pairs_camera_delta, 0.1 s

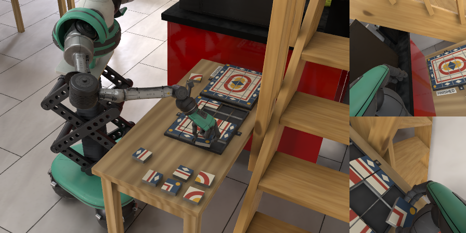R 114 80 1612, -2 80 60, 96 19 -22, 50, tips 15 13 124, 24 78 126, 6 78 125, -10 43 56, -22 42 51. L 135 -566 1938, -1 80 60, -99 -10 12, 96, tips 15 12 123, 21 -106 124, 4 -106 125, -13 -107 122, -28 -104 102. Camera 1081, 1 -80 -60

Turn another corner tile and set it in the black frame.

R: position x=+38 y=+0 z=+11 rotation rx=-0.9 ry=+7.7 rz=+5.2 grip=-15 thumb thumb_x=+1 thumb_y=+23 thumb_z=-4 index index_x=-1 index_y=-12 index_z=-2 middle middle_x=+0 middle_y=-12 middle_z=-3 ring ring_x=+0 ring_y=+0 ring_z=+0 little little_x=+1 little_y=+0 little_z=+0 | L: position x=+0 y=+0 z=+0 rotation rx=-0.1 ry=+0.0 rz=+0.0
